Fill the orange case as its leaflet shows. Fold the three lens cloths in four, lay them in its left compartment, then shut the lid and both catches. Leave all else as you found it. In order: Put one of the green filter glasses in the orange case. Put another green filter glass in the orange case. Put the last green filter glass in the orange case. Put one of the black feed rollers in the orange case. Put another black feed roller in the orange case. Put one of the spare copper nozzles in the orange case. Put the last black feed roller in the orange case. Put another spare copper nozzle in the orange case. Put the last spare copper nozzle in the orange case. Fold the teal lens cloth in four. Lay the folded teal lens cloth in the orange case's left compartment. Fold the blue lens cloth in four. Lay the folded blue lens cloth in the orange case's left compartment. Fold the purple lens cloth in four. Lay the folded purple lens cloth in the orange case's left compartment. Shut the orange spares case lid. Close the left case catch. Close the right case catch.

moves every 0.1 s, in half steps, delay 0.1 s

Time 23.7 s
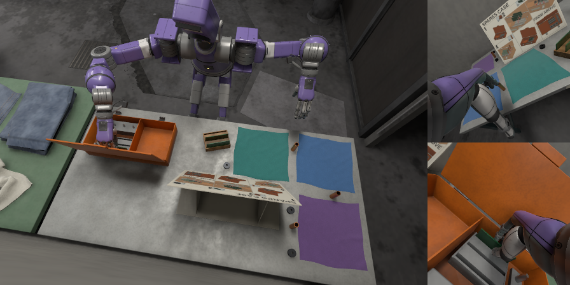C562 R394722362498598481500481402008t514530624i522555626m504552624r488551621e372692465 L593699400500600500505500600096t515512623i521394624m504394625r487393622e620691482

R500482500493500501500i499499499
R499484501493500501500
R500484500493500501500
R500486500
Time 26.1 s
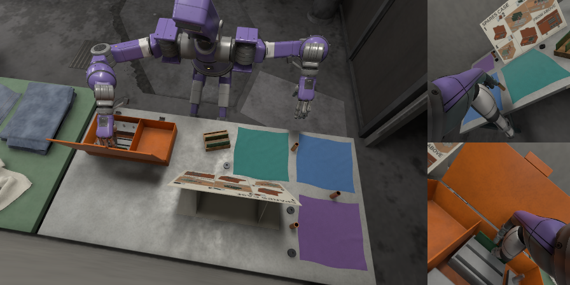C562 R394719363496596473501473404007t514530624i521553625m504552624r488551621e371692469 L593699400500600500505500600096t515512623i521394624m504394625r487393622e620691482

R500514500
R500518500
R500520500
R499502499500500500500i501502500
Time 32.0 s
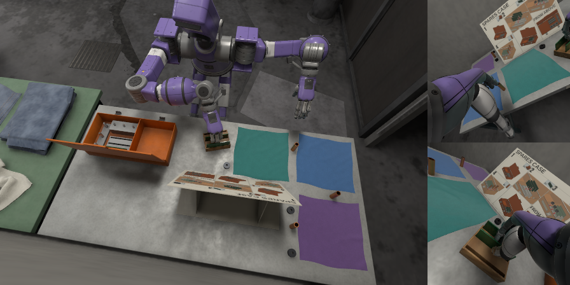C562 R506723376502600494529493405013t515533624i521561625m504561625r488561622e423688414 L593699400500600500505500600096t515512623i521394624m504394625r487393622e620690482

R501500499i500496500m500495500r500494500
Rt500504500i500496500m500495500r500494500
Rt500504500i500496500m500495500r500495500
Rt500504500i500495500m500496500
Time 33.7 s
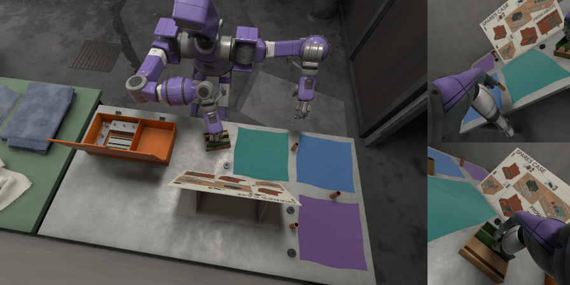C562 R506723375502600494529493405000t518541624i525553625m505551624r487549622e423688414 L593699400500600500505500600096t515512623i521394624m504394625r487393622e620690482

R500466500
R500470500i494482491m500493496
R500470500
R500470500
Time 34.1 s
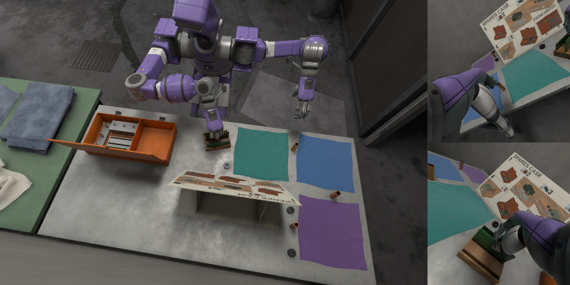C562 R506717375502600494529493405000t518541624i525553625m505552624r487549622e424684414 L593699400500600500505500600096t515512623i521394624m504394625r487393622e620690482

R500482500
R500494500
hold
hold
R489492500
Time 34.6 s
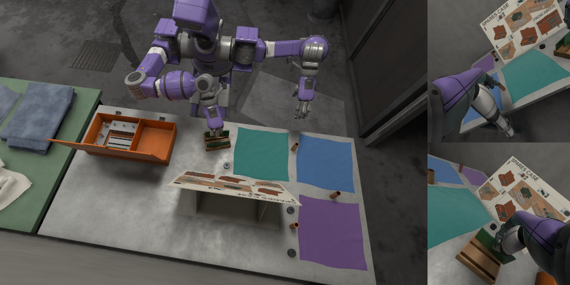C562 R506713375502600494529493405000t517541624i522554625m504551624r488548621e424682414 L593699400500600500505500600096t515512623i521394624m504394625r487393622e620690482

R473484500
R455472501t500530484m500494497r501497498
R442464502
R429460503
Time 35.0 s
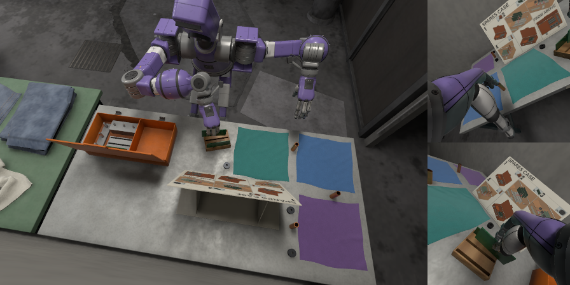C562 R501709375502600493529493405000t517541624i522554625m504551624r488548621e420681416 L593699400500600500505500600096t515512623i521394624m504394625r487393622e620690482

R421460503
R412466499500504500500
R408478495500506500500
R405490495500508500500
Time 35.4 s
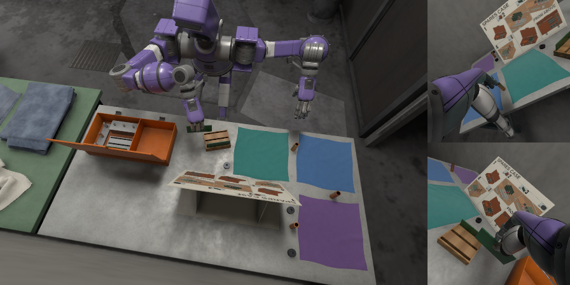C562 R487702376502600493529493405000t517541623i522554625m504551624r488548621e407679422 L593699400500600500505500600096t515512623i521394624m504394625r487393622e620690482

R404498493501508501500
R403500492501510501500
R403500492501510499500
R401500493501510499500
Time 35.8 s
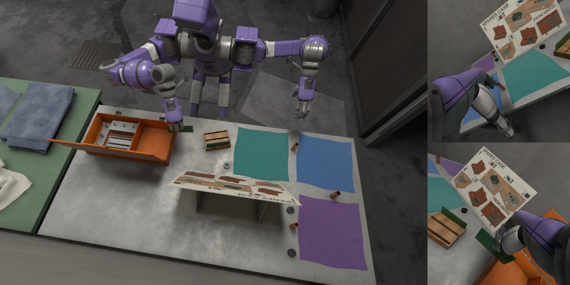C562 R464700374502600493523493403000t516541623i522554625m504551624r488548621e394681432 L593699400500600500505500600096t515512623i521394624m504394625r487393622e620690482

R403500492500510500500
R401500490500510500500t500529485i498480490r501496498
R403500492501508501500
R401498493501508501500
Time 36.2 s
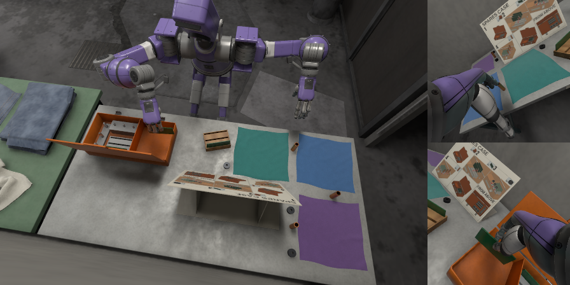C562 R444700373502600493516493401000t516541623i521554625m504551624r488548621e384684443 L593699400500600500505500600096t515512623i521394624m504394625r487393622e620690482

R404498493500510500500
R403500492500510500500
R403500492500510500500
R401498490500510500500
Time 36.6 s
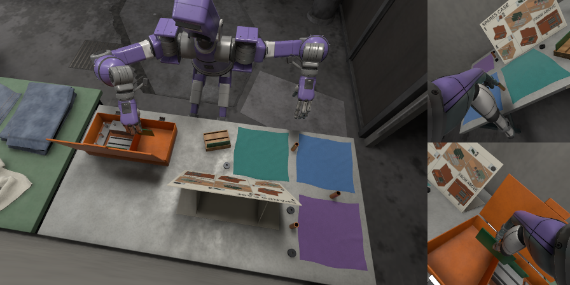C562 R423700371502600494509494401000t516541623i520554625m504551624r488548621e378686452 L593699400500600500505500600096t515512623i521394624m504394625r487393622e620690482

R405502492500508500500
R415514494500508500500e486502532
R427526494500508500500
R449542495
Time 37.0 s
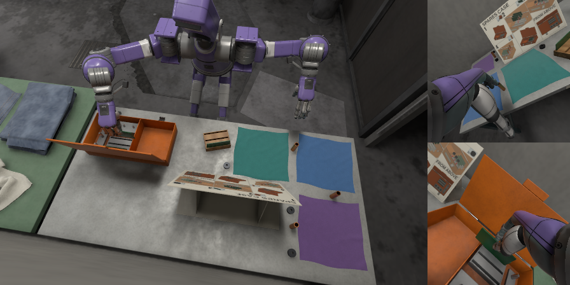C562 R403701369502600494503494400000t516541623i520554625m504551624r488548621e375686459 L593699400500600500505500600096t515512623i521394624m504394625r487393622e620690482

R472556496
R485554498
R493538498
R497520500t499529485r500497498
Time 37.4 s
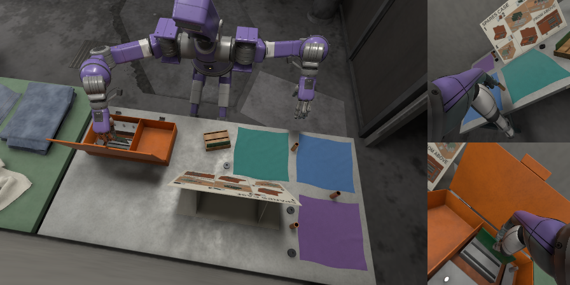C562 R395711368502600494501494400000t516541623i520554625m504551624r488548621e373690463 L593699400500600500505500600096t515512623i521394624m504394625r487393622e620690482

hold
hold
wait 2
R500502500
R500504500500498500500
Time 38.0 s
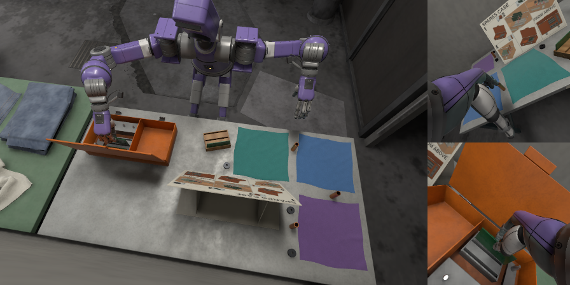C562 R395714368502600494501494400000t516541623i520554625m504551624r487548621e373690464 L593699400500600500505500600096t515512623i521394624m504394625r487393622e620690482

R499506499501496499500
R499506499500496497500
R500508500499496499500
R500508500499494499500
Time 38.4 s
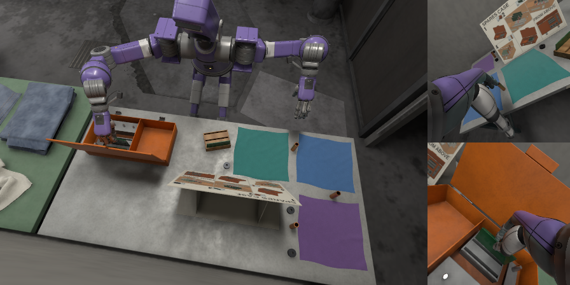C562 R395715368503600494503494400000t516541623i520554625m504551624r487548621e373691464 L593699400500600500505500600096t515512623i521394624m504394625r487393622e620690482

R500508500499494499500
R500508500500496500500
R500508500501496499500
hold
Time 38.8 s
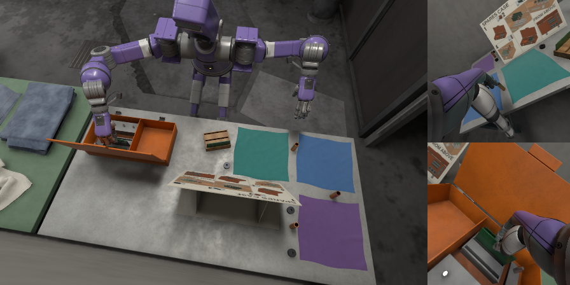C562 R395716368504600494506493400000t516541623i520554625m504551624r487548621e373692465 L593699400500600500505500600096t515512623i521394624m504394625r487393622e620690482

R500502500t499529485i499479489m501494497r501497499
hold
hold
hold
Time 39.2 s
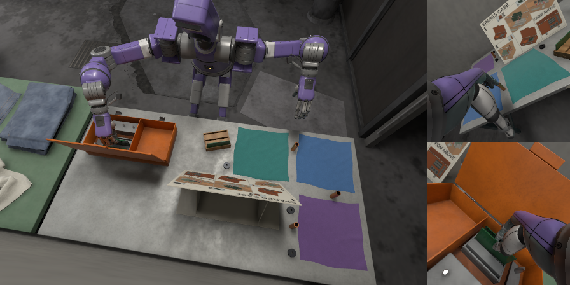C562 R395717368504600494508494400000t516541623i521554625m504551624r488548621e373692464 L593699400500600500505500600096t515512623i521394624m504394625r487393622e620690482

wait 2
R500502500
R500504500
R499506501
R499508501
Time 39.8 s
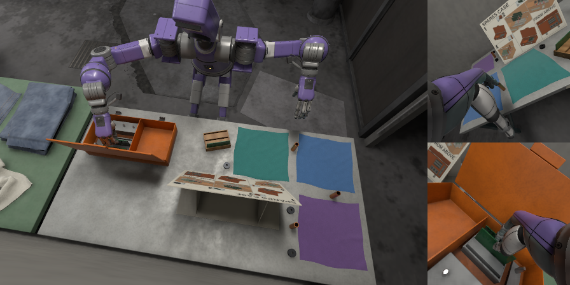C562 R395718368504600494508494400000t516541623i521554625m504552624r488548621e373692465 L593699400500600500505500600096t515512623i521394624m504394625r487393622e620690482

R500510500499500501500t498529485m500495498
R500510500
R500510500497498500500
R499510501
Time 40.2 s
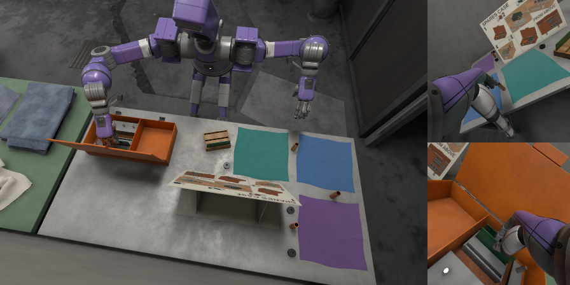C562 R394720368504600493508493401000t515541623i521554625m504552625r488548621e372692465 L593699400500600500505500600096t515512623i521394624m504394625r487393622e620690482

R499510501497500500500
R501510501
R501510501
R500510500499500501500
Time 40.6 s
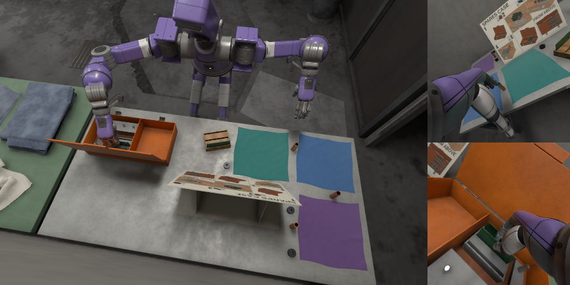C562 R395722369504600492508491401000t515541623i521554625m504552625r488548621e372693467 L593699400500600500505500600096t515512623i521394624m504394625r487393622e620690482

R500510500
R500510500
R500512500
hold
R499500499500500500500
hold
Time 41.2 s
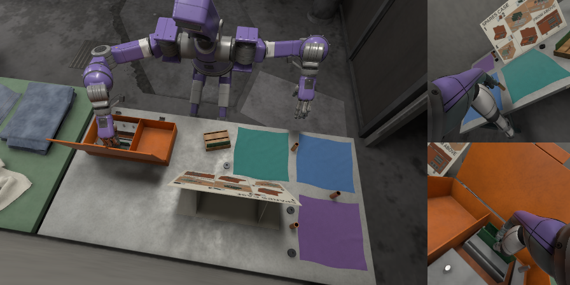C562 R395722369503599490508490401000t515541623i521554625m504552625r488548621e372693467 L593699400500600500505500600096t515512623i521394624m504394625r487393622e620690482

hold
hold
R500502500
hold
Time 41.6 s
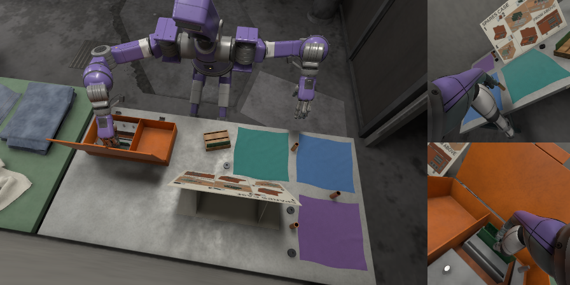C562 R395722368503599490508490401000t515541623i521554625m504552625r488548621e372693467 L593699400500600500505500600096t515512623i521394624m504394625r487393622e620690482

Rt496517492i499488495m500503500r499505502
R499502501t493490498i500506500m500505500r499510503
Rt494492498i500506500m500507500r499511503
Rt496491497i501506500m500504500r500506502
Rt498491500i501503500m500502501r500498500
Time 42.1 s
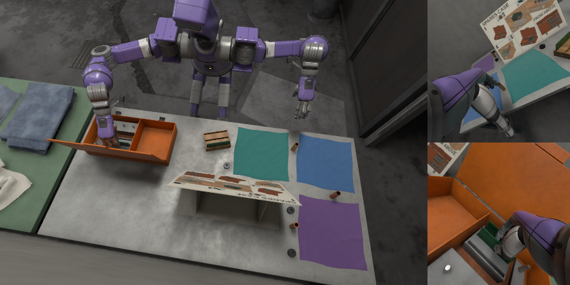C562 R394722369503600491508490401005t511537622i520558625m504555624r487556624e372693468 L593699400500600500505500600096t515512623i521394624m504394625r487393622e620690482

Rt499497501i500498500m499499502r500494499
Rt498501502i500496500m499496501r500492497
R501500499501500499500m499495500r500497499
Rr500501500
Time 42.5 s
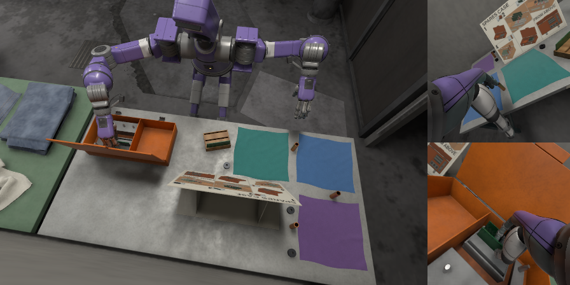C562 R394722369503599490508490401011t509531622i521559625m503555625r487552623e372693468 L593699400500600500505500600096t515512623i521394624m504394625r487393622e620690482

Ri500499500m501502500r500504500
Rt500499500m501504500r500505499
Rt500499501m501505501
Rm500503500
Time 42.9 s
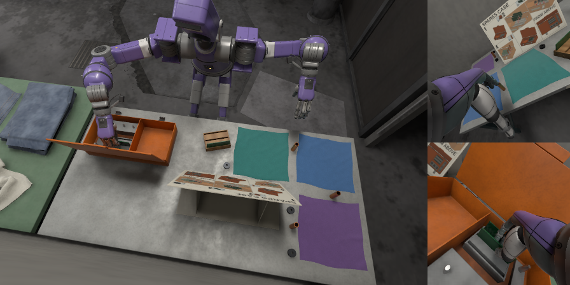C562 R395722369504600491508491401008t508533622i521557625m504554625r487554622e372693467 L593699400500600500505500600096t515512623i521394624m504394625r487393622e620690482

Rr501503500
R500494500m500503500r501504501
R499486499m501504501r502505501
R499480499m501504501r501502501
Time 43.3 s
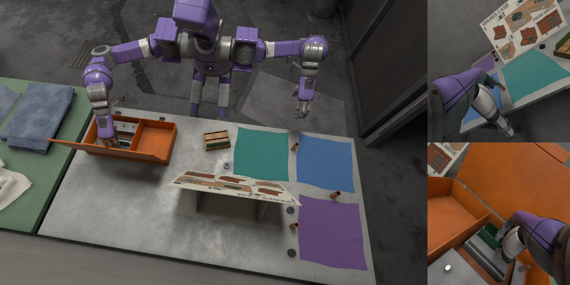C562 R395722369504600491508491401010t508532623i521557625m504556625r488558622e372693467 L593699400500600500505500600096t515512623i521394624m504394625r487393622e620690482

R500480500m500500501r500499500
R501480501m500498500
R500482500r499498499
R500488500
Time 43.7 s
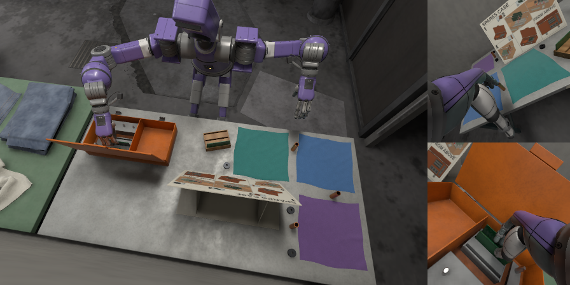C562 R394718369504600491508491401011t508532623i521557625m504558626r488559622e372692466 L593699400500600500505500600096t515512623i521394624m504394625r487393622e620690482

R500496500
hold
hold
R510488502t507501501i500504500m500504500r500504500
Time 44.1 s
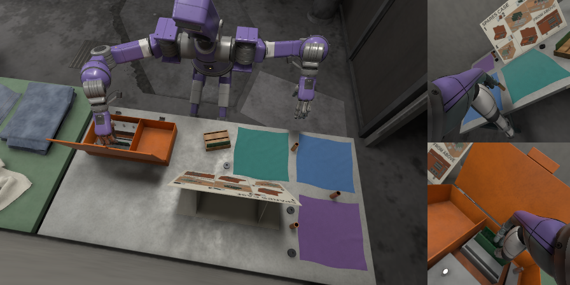C562 R394716369504600491508491401010t508532624i521557625m504557626r488558621e372692466 L593699400500600500505500600096t515512623i521394624m504394625r487393622e620690482

R521476502t507497501i500507500m500507500r500507500
R537464501
R551460502
R572470501500496500500
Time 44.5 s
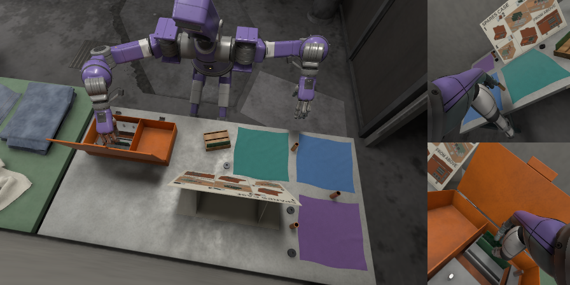C562 R397713369504600491508491401016t514531624i521562625m504562625r488562621e373691464 L593699400500600500505500600096t515512623i521394624m504394625r487393622e620690482

R588484501500494500500
R598494497501494501500
R601498497501494501500
R599500495500492500500e523488454
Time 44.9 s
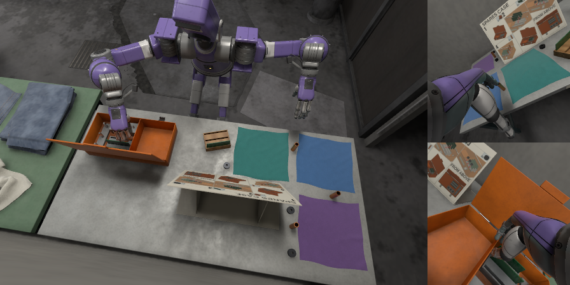C562 R416707369503600491511491401020t515529624i521564625m504564626r488565621e376690457 L593699400500600500505500600096t515512623i521394624m504394625r487393622e620690482

R602500498500492500500e527490450
R602500498500492500500e533492445
R601502497501494501500
R601500497501494501500
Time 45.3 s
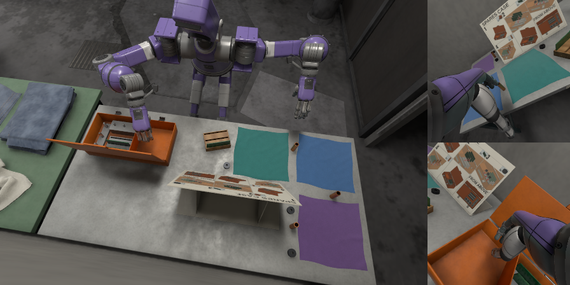C562 R438707369503600492516491402020t515529624i521564625m504564626r488565621e381688446 L593699400500600500505500600096t515512623i521394624m504394625r487393622e620690482

R601498497500492500500
R601500497500492500500
R599500495500494500500
R601500497500494500500
